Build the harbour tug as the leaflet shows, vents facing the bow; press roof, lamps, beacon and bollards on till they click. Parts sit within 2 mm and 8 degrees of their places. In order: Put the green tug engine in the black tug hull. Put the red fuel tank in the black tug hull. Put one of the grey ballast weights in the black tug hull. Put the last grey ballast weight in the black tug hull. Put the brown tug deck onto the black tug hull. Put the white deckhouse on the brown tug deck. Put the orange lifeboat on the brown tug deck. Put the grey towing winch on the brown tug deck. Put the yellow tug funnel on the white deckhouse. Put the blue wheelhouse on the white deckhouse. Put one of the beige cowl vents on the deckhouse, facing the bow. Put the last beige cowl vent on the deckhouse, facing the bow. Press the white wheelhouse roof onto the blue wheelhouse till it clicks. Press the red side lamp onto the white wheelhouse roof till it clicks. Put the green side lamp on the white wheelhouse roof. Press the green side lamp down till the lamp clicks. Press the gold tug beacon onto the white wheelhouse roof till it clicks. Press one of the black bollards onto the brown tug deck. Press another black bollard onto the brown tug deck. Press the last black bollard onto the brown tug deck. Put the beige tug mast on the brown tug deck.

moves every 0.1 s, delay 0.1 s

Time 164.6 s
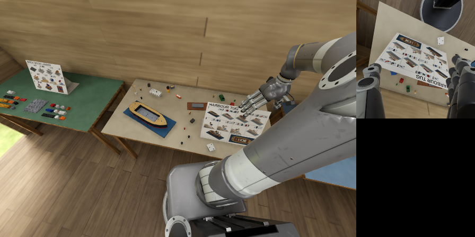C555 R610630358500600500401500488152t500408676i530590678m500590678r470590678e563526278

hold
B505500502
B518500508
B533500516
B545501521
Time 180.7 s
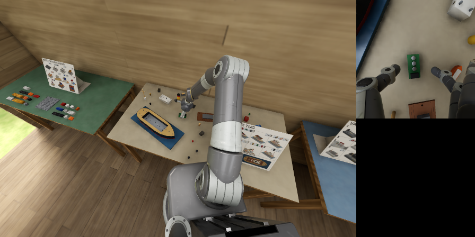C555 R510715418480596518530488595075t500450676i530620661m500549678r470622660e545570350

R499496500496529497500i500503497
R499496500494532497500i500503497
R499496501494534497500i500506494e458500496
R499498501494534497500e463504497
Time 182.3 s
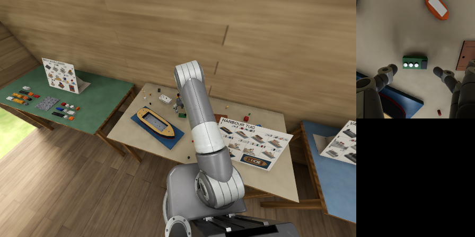C555 R510716418500600500599500483083t500445676i530619662m500552678r470622660e510575350

hold
R499505500
R499511501
R499514501500499500500
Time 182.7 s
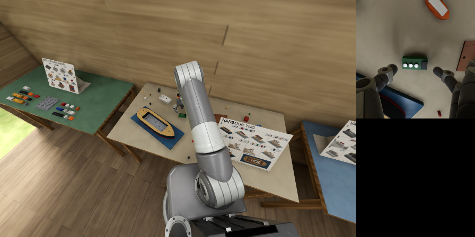C555 R510717418500600500599500483083t500445676i530619662m500552678r470622660e510576350

R500513500
R500511500
R500510500
R500507500
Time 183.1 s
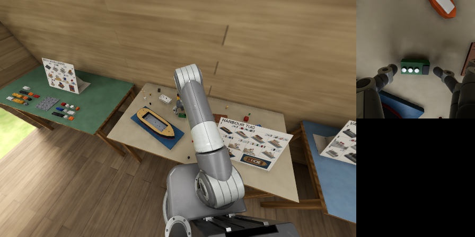C555 R510723419500600500599500484083t500445676i530619662m500552678r470622660e510580352

R500504500
R500502500
hold
hold
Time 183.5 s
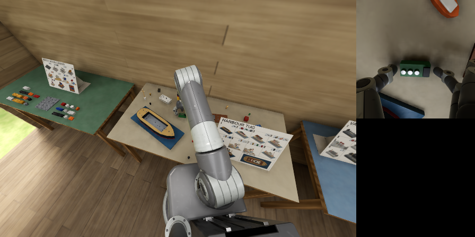C555 R510725419500600500599500484083t500445676i530619662m500552678r470622660e510582353

hold
Rt500508500m500492500r500503497
Rt500512500m500488500
Rt500512500m500488500
Rt500502500m500497500r500503497
Rt500505499i500504497m500491499r500501499
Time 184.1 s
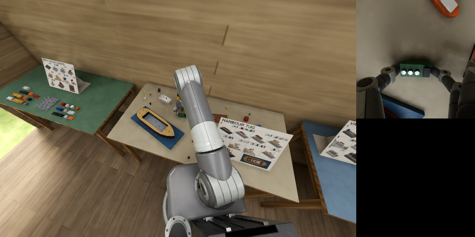C555 R510725419500600500599500484067t500453676i530619662m500544678r470621660e510582353

Rt500510498i500499500m500482496r500498502
Rt500515497i500495504m500477495r500494504
Ri500492506r500493506
R500497499t500516497i500492506m500476495r500493505
